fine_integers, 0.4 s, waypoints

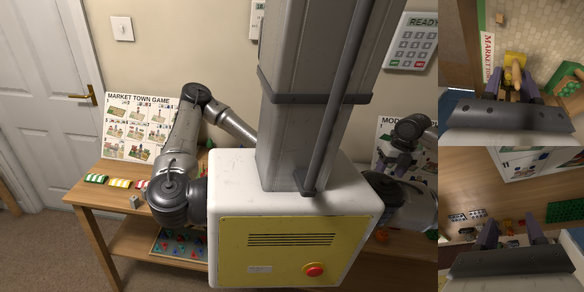R 273 -468 148, 0 0 -100, -19 -98 0, 51. L 240 -54 54, 0 0 -100, 98 -19 0, 37. Base. Camera -351 141 676, 83 -3 -56, -2 -100 1
27329,-46790,14831,31264,-3033,-5,5149,24012,-5416,5421,-24199,-20014,-6,3655,0,0,0

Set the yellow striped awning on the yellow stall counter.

27314,-46771,14825,31265,-3034,-5,5149,24408,-4834,9064,-24201,-20010,-16,6155,2,2,0
